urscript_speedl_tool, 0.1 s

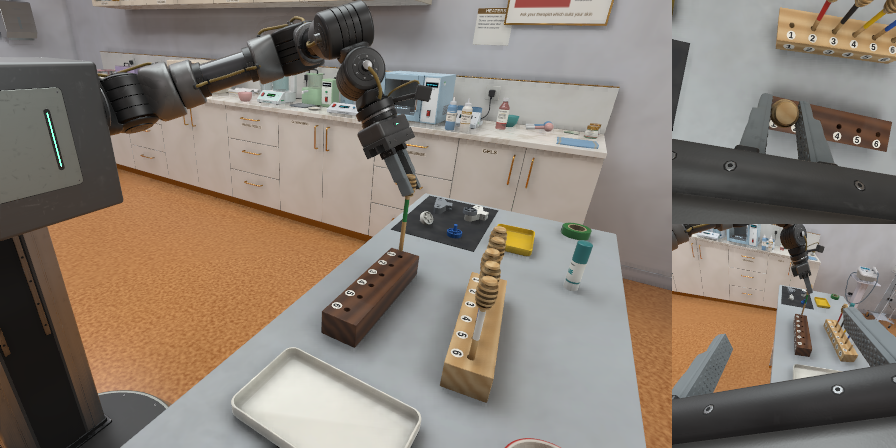R -266 66 244, 52 12 85, 80 -40 -44, 110. L 137 221 652, 46 85 -27, -52 1 -85, 24. Camera 1265, 1 42 91, 100 -3 0

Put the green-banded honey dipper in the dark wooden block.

speedl(in_tool([0.000, 0.000, 0.000, 0.00, 0.00, 0.00]), a=5) # right
rq_move(0) # right
speedl(in_tool([0.002, 0.004, 0.001, -0.04, 0.00, 0.02]), a=5) # left
rq_move(254) # left
